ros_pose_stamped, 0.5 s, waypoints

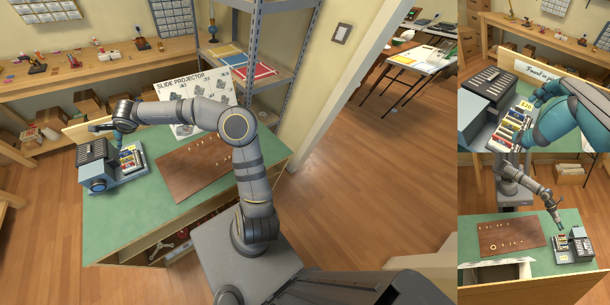R 551 283 211, 1 48 -88, 100 -5 -2, 50, tips 13 8 105, 20 70 105, 5 70 105. Base. Camera 5 121 640, 53 -31 -79, -51 -86 0
pose: {position: {x: 0.5510, y: 0.2826, z: 0.2107}, orientation: {x: -0.704, y: -0.666, z: -0.173, w: 0.174}}
gripper: {position: 0.0496}
thumb: {thumb_x: 0.0129, thumb_y: 0.0079, thumb_z: 0.1046}
index: {index_x: 0.0203, index_y: 0.0700, index_z: 0.1051}
middle: {middle_x: 0.0052, middle_y: 0.0702, middle_z: 0.1049}
base: {forward: 0.0000, left: 0.0000, turn_left: 0.000}

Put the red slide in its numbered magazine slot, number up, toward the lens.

finished: true
